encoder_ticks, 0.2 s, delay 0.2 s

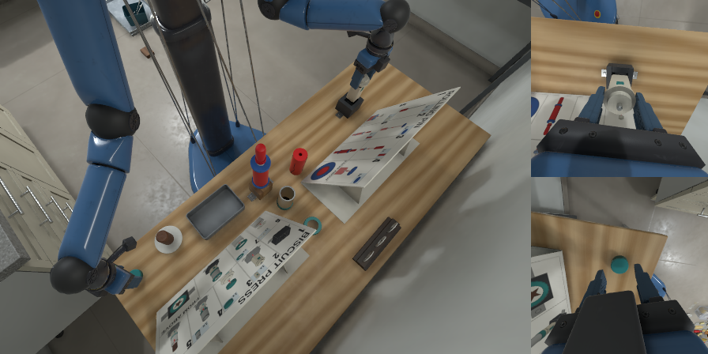R joints 48 17 66 0 -83 17, 385 -553 57, 0 0 -100, -91 -42 0, 52. L joints 28 -7 114 0 -106 -29, 350 357 154, 0 0 -100, 2 100 0, 51. Torso joints 845. Base. Camera 626 -281 842, -28 24 -93, 63 78 2
2593,2245,2800,2048,1101,2246,52,2364,1963,3340,2050,839,1717,51,845,0,0,2048

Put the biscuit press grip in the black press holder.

2593,2265,2701,2048,1180,2246,52,2362,1958,3292,2050,892,1725,43,845,0,0,2048
